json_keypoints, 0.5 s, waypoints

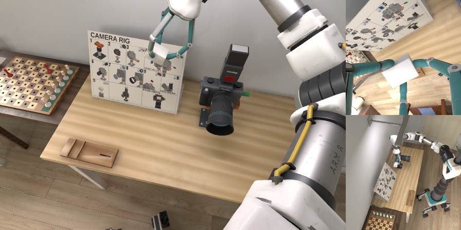R 577 -279 370, 15 36 -92, -99 2 -15, 42, tips 0 -27 198, 22 14 199, -25 15 199. Base. Camera 116 -180 767, 50 -16 -85, -27 -96 2
{"arm": {"points": [559.5, -322.0, 480.9, 608.0, -279.9, 374.8, 546.7, -278.5, 365.5], "thumb": [0.0, -26.8, 198.2], "index": [22.3, 13.8, 198.7], "middle": [-25.3, 14.7, 199.1]}, "base": [0.0, 0.0, 0.000]}

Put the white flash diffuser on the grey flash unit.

{"arm": {"points": [515.6, -461.7, 563.3, 541.9, -449.5, 444.4, 494.7, -450.9, 443.3], "thumb": [0.0, -4.4, 191.9], "index": [-6.2, -3.4, 187.0], "middle": [5.0, -5.9, 186.6]}, "base": [-0.1, -0.1, 0.000]}
